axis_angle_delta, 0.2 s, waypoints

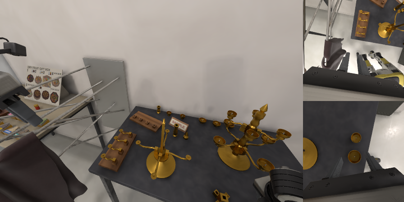R 256 -373 67, 4 -34 -94, -99 -12 0, 68. L 335 300 371, 19 -7 -98, -34 -94 0, 24. Base. Head 1 33. Camera 129 2 559, 84 2 -54, 2 -100 0

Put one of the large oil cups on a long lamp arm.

right position: 0.0 0.0 -2.0; rotation: 0.98 0.20 0.00 0.5
left position: 0.0 0.0 0.0
base: 0.0 0.0 0.0
head: -0.1 0.0
